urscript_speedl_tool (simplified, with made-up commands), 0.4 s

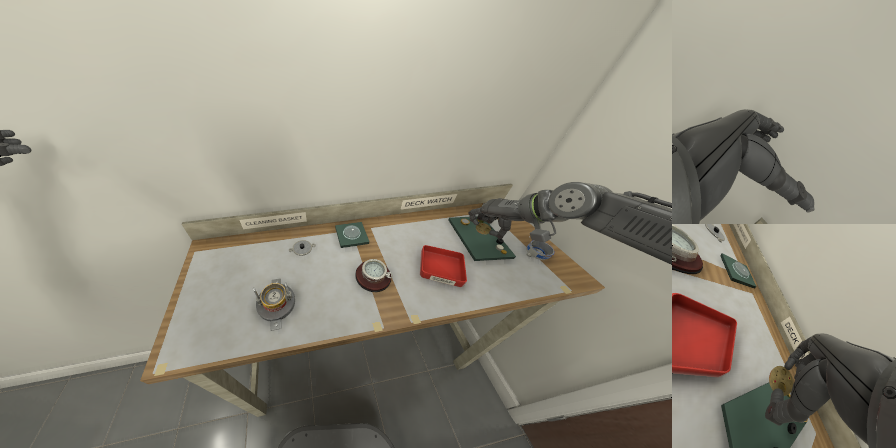R 390 422 422, 6 98 16, -63 -9 77, 19, tips 14 17 91, 14 60 92, 6 37 54, -8 35 48, -18 35 43. L -515 153 348, 55 22 81, 83 -3 -56, 81, tips 13 10 103, 18 -89 104, 3 -90 105, -11 -90 102, -24 -88 86. Base. Camera 520, 0 69 72, 100 0 0

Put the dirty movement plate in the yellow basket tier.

right: speedl(in_tool([0.200, 0.097, -0.062, -0.44, -0.41, -0.14]), a=5)
right: rq_move(242)
right: set_thumb([0.001, 0.015, -0.007])
right: set_index([0.002, -0.015, -0.010])
right: set_middle([0.000, 0.000, 0.000])
right: set_ring([0.000, 0.000, 0.000])
right: set_little([0.000, 0.000, 0.000])
left: speedl(in_tool([0.000, -0.001, 0.000, 0.00, 0.00, 0.00]), a=5)
left: rq_move(0)
left: set_thumb([0.000, 0.000, 0.000])
left: set_index([0.000, 0.000, 0.000])
left: set_middle([0.000, 0.000, 0.000])
left: set_ring([0.000, 0.000, 0.000])
left: set_little([0.000, 0.000, 0.000])
set_base([0.000, 0.000, 0.000])
